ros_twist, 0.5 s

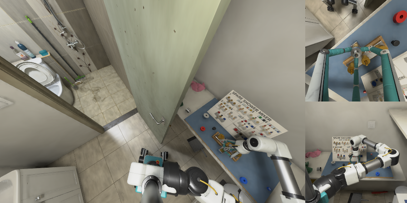R 255 -549 965, 0 0 -100, 90 -44 0, 31, tips 0 -22 198, 19 11 199, -19 11 198. Base. Camera 89 -2 1832, 50 8 -86, 15 -99 -1

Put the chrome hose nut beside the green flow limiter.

twist: {linear: {x: 0.002, y: 0.001, z: -0.003}, angular: {x: -0.01, y: 0.00, z: 0.01}}
gripper: {position: 0.016}
thumb: {thumb_x: 0.000, thumb_y: 0.000, thumb_z: 0.000}
index: {index_x: 0.000, index_y: 0.000, index_z: 0.000}
middle: {middle_x: 0.000, middle_y: 0.000, middle_z: 0.000}
cmd_vel: {linear: {x: 0.000, y: 0.000}, angular: {z: 0.000}}
